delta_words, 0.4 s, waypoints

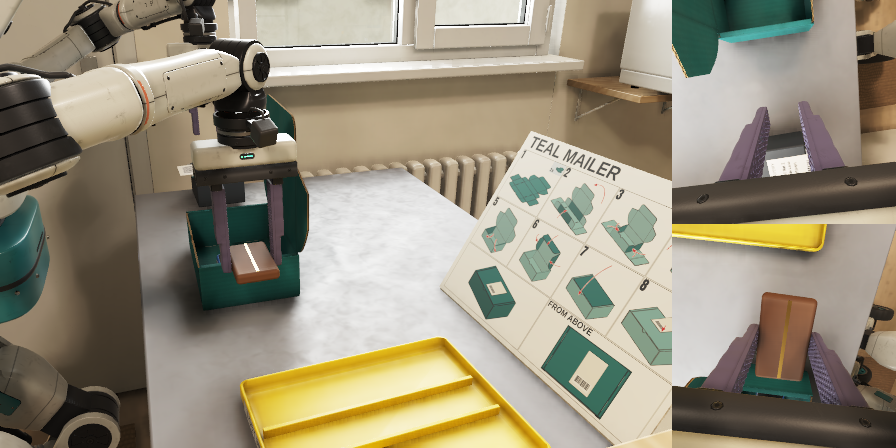R -116 360 726, 1 100 -1, -95 1 -31, 57. L -260 288 1175, 2 100 -9, -95 -1 -31, 35. Base. Camera 500, 0 39 92, 100 0 0

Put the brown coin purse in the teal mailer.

R left 49 down 8 away 161 cw 1 tipleft 1 close 4 L right 0 B500500500
